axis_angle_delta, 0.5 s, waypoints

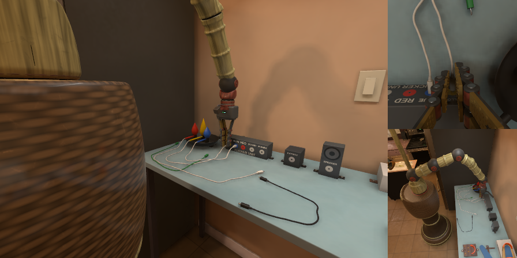R 718 -69 46, 0 -1 -100, 16 99 -1, 9. Base. Camera -72 -387 322, 82 52 -24, 54 -84 0

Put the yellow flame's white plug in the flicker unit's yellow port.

position: 1.5 -0.3 0.3; rotation: 0.05 -1.00 0.02 2.0; gripper: 0.0
